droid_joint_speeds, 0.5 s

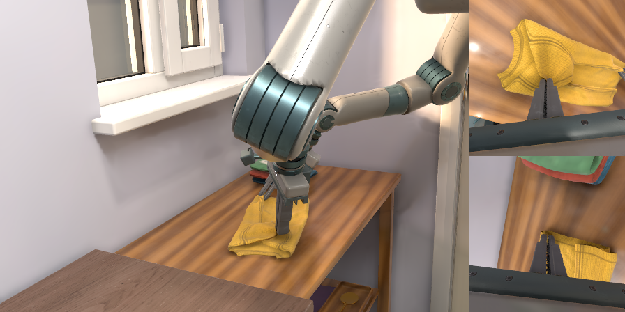R joints 24 10 -68 85 5 -57 129, 540 86 806, 48 30 -82, -70 -43 -57, 3. L joints -5 48 -48 120 -163 60 -62, 343 239 815, 30 -18 -94, 81 -46 35, 2. Torso joints 943. Base. Camera -388 1035 1285, 71 -65 -27, -68 -73 -5

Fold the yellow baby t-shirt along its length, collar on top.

[0.00, -0.01, 0.00, -0.01, -0.03, 0.01, 0.01, 0.98, -0.06, -0.04, 0.09, -0.01, 0.00, 0.00, -0.07, 1.00, -0.001, 0.000, 0.000, 0.000]
